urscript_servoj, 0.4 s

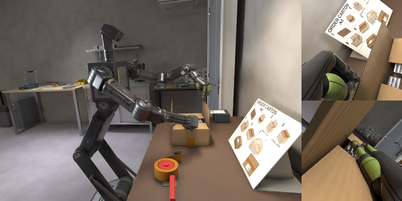R joints 58 22 -80 53 138 -62 -100, 487 -8 50, -9 45 -89, -17 87 46, 30, tips 56 104 74, 27 144 96, 4 154 101, -18 147 94, -40 123 85. L joints 68 30 -54 80 66 -66 0, 618 104 250, 7 -7 -100, -76 64 -10, 0, tips 14 -48 118, 24 -52 126, 4 -46 125, -12 -51 122, -27 -53 109. Torso joints 466. Base. Camera 513 -1125 528, -20 95 -23, 98 19 -7
servoj([1.0045, 0.3766, -1.4043, 0.9288, 2.4033, -1.0824, -1.7487]) # right
rq_move(175) # right
set_thumb([0.056, 0.104, 0.074]) # right
set_index([0.027, 0.144, 0.096]) # right
set_middle([0.004, 0.154, 0.101]) # right
set_ring([-0.018, 0.147, 0.094]) # right
set_little([-0.040, 0.123, 0.085]) # right
servoj([1.1822, 0.5189, -0.9478, 1.3977, 1.1540, -1.1551, 0.0009]) # left
rq_move(255) # left
set_thumb([0.014, -0.048, 0.118]) # left
set_index([0.024, -0.052, 0.126]) # left
set_middle([0.004, -0.046, 0.125]) # left
set_ring([-0.012, -0.051, 0.122]) # left
set_little([-0.027, -0.053, 0.109]) # left
set_torso([0.466])
set_base([0.000, 0.000, 0.0000])

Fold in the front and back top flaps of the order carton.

servoj([0.9908, 0.3670, -1.3964, 0.9065, 2.4143, -1.0954, -1.7679]) # right
rq_move(181) # right
set_thumb([0.055, 0.104, 0.074]) # right
set_index([0.026, 0.143, 0.097]) # right
set_middle([0.005, 0.152, 0.103]) # right
set_ring([-0.017, 0.144, 0.097]) # right
set_little([-0.040, 0.122, 0.086]) # right
servoj([1.2658, 0.3763, -0.9711, 1.1329, 1.0622, -1.1401, 0.0457]) # left
rq_move(254) # left
set_thumb([0.009, -0.041, 0.121]) # left
set_index([0.024, -0.054, 0.126]) # left
set_middle([0.003, -0.050, 0.126]) # left
set_little([-0.027, -0.052, 0.109]) # left
set_base([0.000, 0.000, -0.0004])
